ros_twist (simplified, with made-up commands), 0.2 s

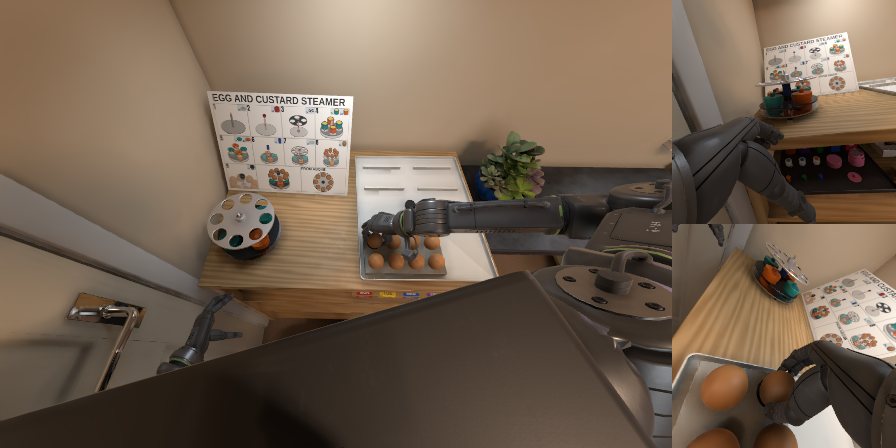R 359 -199 54, 0 0 -100, 72 69 0, 35, tips 13 15 104, 20 62 105, 5 62 105, -8 34 53, -17 33 48. L 265 217 8, 27 -57 -78, -96 -9 -27, 81, tips 13 10 103, 18 -89 104, 3 -90 105, -11 -90 102, -24 -88 86. Base. Head -15 60. Camera 116 -18 631, 48 -13 -87, -26 -97 0

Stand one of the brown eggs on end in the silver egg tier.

right_twist: {linear: {x: 0.072, y: 0.062, z: 0.167}, angular: {x: 0.00, y: 0.00, z: 0.00}}
right_gripper: {position: 0.020}
right_thumb: {thumb_x: 0.000, thumb_y: 0.007, thumb_z: 0.001}
right_index: {index_x: 0.003, index_y: -0.005, index_z: -0.002}
right_middle: {middle_x: 0.000, middle_y: 0.000, middle_z: 0.000}
right_ring: {ring_x: -0.005, ring_y: 0.000, ring_z: -0.008}
right_little: {little_x: -0.002, little_y: 0.000, little_z: -0.006}
left_twist: {linear: {x: 0.000, y: 0.000, z: 0.000}, angular: {x: 0.00, y: 0.00, z: 0.00}}
left_gripper: {position: 0.081}
left_thumb: {thumb_x: 0.000, thumb_y: 0.000, thumb_z: 0.000}
left_index: {index_x: 0.000, index_y: 0.000, index_z: 0.000}
left_middle: {middle_x: 0.000, middle_y: 0.000, middle_z: 0.000}
left_ring: {ring_x: 0.000, ring_y: 0.000, ring_z: 0.000}
left_little: {little_x: 0.000, little_y: 0.000, little_z: 0.000}
cmd_vel: {linear: {x: 0.000, y: 0.000}, angular: {z: 0.00}}
head: {pan: 0.00, tilt: 0.00}
